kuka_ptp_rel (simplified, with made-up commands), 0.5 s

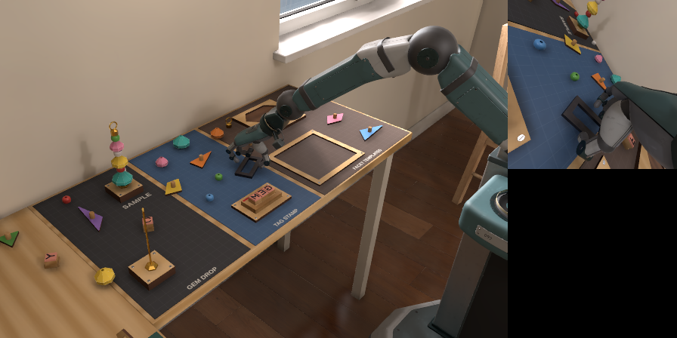R joints 71 45 84 14 -10, 289 -638 14, -9 -4 -99, 45 -89 0, 37, tips 16 11 114, 15 83 114, 6 43 74. Torso joints 501. Base. Camera 1087 173 784, -58 -58 -57, -71 70 1

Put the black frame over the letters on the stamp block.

PTP_REL {A1 0.06, A2 0.90, A3 -0.49, A4 -0.25, A5 -0.34}
GRIP(32.4)
SET_thumb({thumb_x 0.1, thumb_y 5.2, thumb_z -7.2})
SET_index({index_x 0.5, index_y -4.7, index_z -7.6})
